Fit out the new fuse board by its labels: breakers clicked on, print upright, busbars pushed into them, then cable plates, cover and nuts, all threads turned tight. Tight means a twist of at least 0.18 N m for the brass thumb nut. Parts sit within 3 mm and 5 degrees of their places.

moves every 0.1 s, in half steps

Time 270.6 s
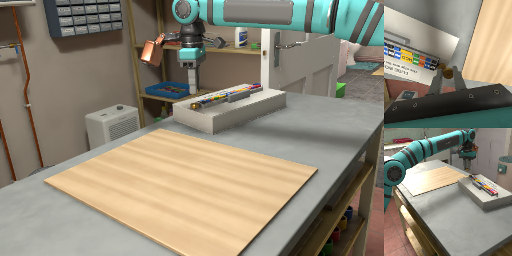C521 R503565498500600500477500403023

R594496585500440500500
R593496587500440500500
R593496587500440500500
R593498587501440498500
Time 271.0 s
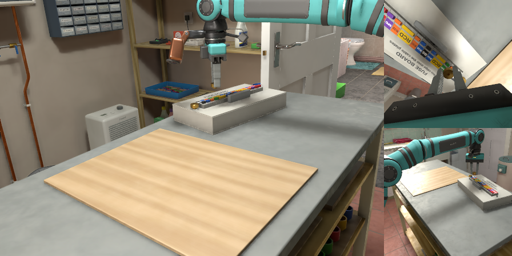C521 R517565512500600500511500401023

R594496585501440498500
R594496585500440500500
R592496584500440500500
R592496584500440500500
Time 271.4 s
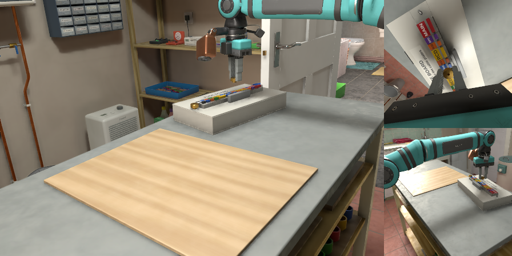C521 R534565528500600499547500412023

R592496584501440498500
R594498585501440498500
R592502584501440498500
R589506582500442500500
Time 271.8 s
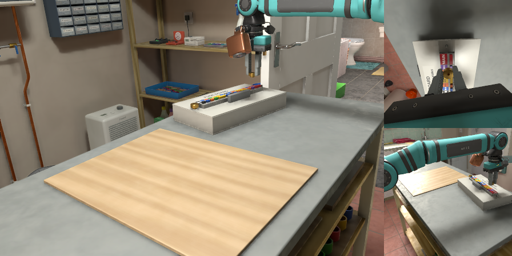C521 R551565544500600500577500436023

R569518564500454500500
R549530544500468500500
R523532520501484498500
R510522506
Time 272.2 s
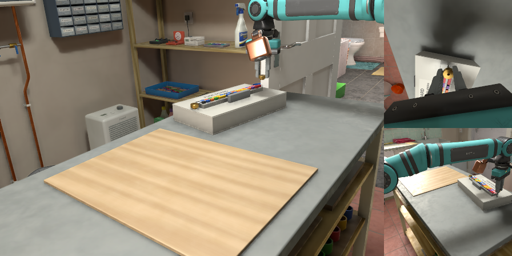C521 R562571554500600499590500456023

hold
hold
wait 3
R499498497
R498498496
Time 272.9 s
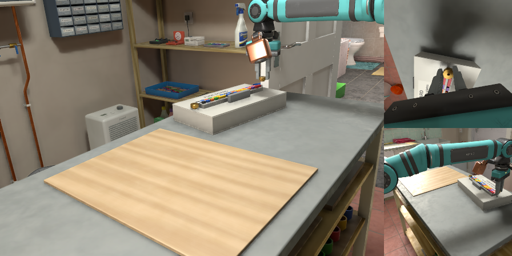C521 R562572554500600500590500456023

hold
hold
hold
R502506497502498501500
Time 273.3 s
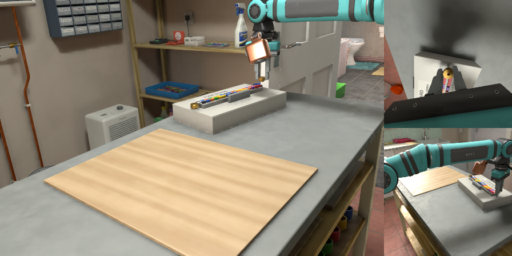C521 R561572553500600500590500456023

R502512497
R500512496
hold
hold
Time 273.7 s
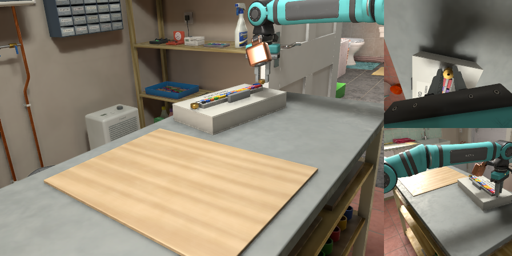C521 R561574553500600500590500457023

hold
R501498498
R501502498
R501510498
R501516498500506500500
R501514498499534502500
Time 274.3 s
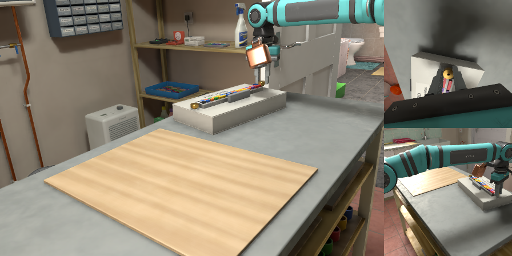C521 R561576553500600500590500456023

R502510497499564502500
R503504495500584500500
R503500495500588500500
R501500494500590500500
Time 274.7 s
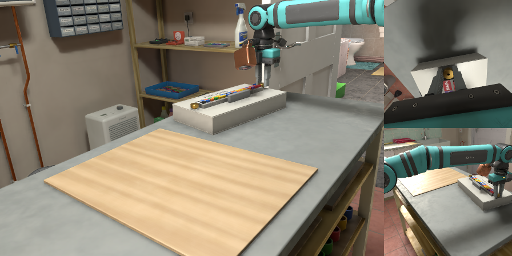C521 R562577553500600500561500421023

R501500494500586500500
R500500496500560500500
hold
hold
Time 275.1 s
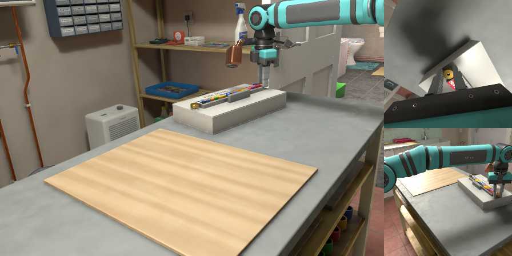C521 R562577553500600500525500403023

hold
R499500497500500500510
R499500497500500500509
hold
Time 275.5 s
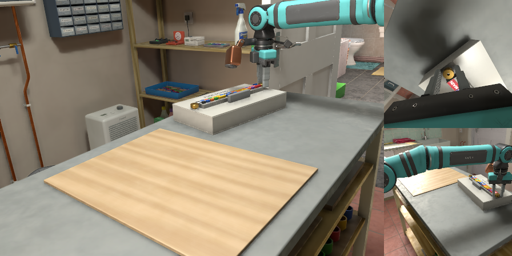C521 R562578552500600500524500403032

hold
R502492497
R501480498
R501468498
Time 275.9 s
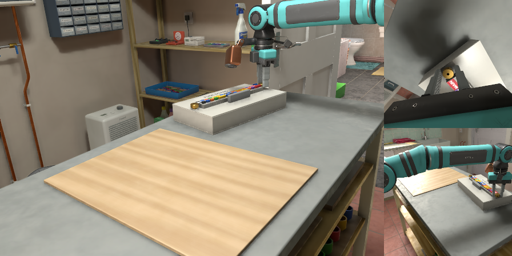C521 R562578552500600500525500403032

R497470498
R493484496500492500500
R493494496500460500500
R498498496500424500500
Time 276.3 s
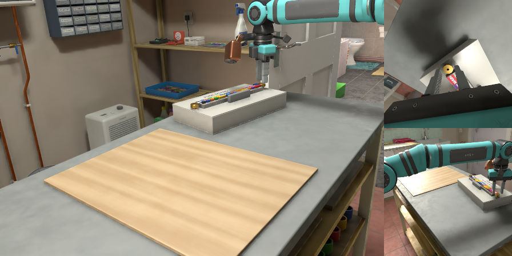C521 R560574552500600500532500405032

R501496498500398500500
R501496498500390500500
R501498498500390500500
R501498498500390500500
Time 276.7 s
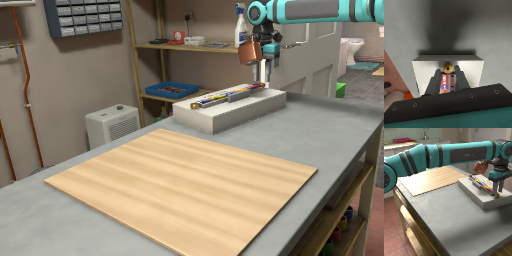C521 R561573552500600500579500439032

R501498498500390500500
R501498498500390500500
R501498498500390500500
R501498498500396500500
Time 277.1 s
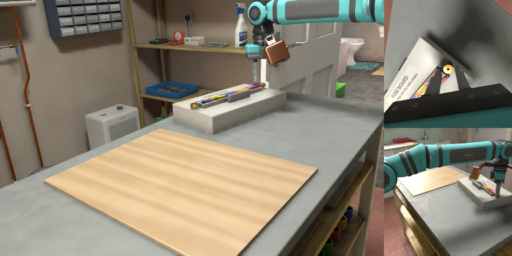C521 R561574552500600499599500513032

R501496498501430498500
R501496498503466499500
hold
R501498498500500500500
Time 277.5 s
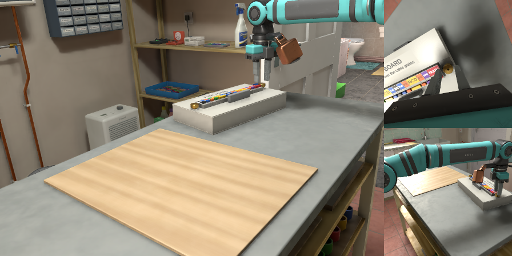C521 R561573552500600500590500544032

hold
hold
R501496498500500500481
hold
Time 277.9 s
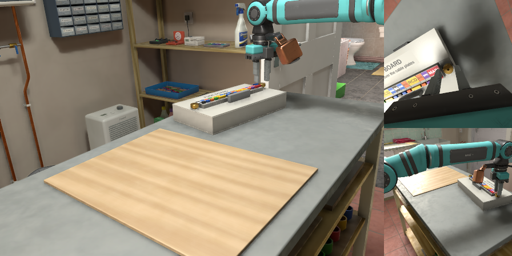C521 R561574552500600500590500543024

hold
hold
R499500497
R500508496
R502516497500508500500
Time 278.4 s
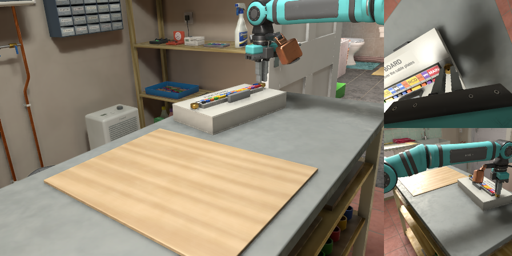C521 R560574552500600500590500543013

R501512498500546500500
R501504498500590500500
R501504498500618500500
R501504498500628500500
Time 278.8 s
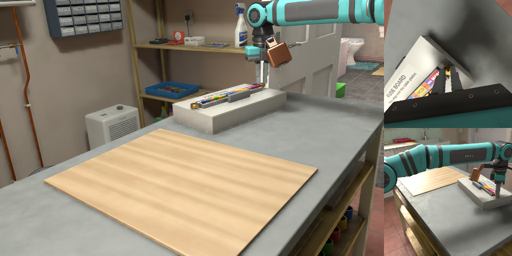C521 R560575552500600500600500510013

R501504498500630500500
R501504498499630502500
R502504497499630502500
R502504497500630500500
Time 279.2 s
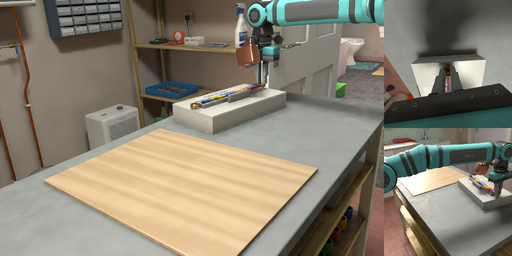C521 R560575552500600500568500427013

R502504497500630500500
R502504497500630500500
R502504497499630502500
R500504496500630500500
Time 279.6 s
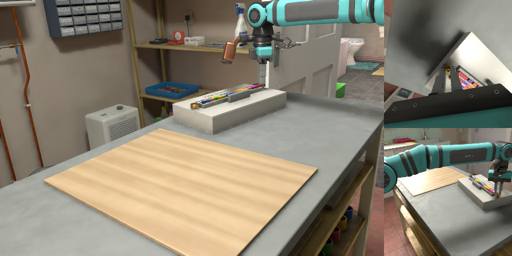C521 R561575552500600500493500400013

R500504496500630500500
R500504496500630500500
R500504496500630500500
R500504496500630500500
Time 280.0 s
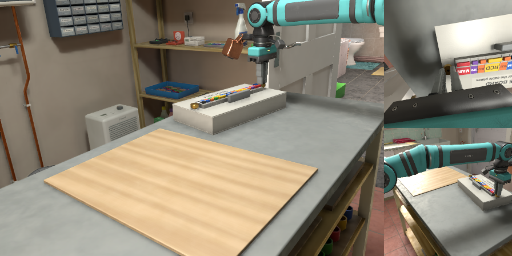C521 R561575552500600500422500438013

R500504496500630500500
R499504497500630500500
R499504497500630500500
R499504497500630500500
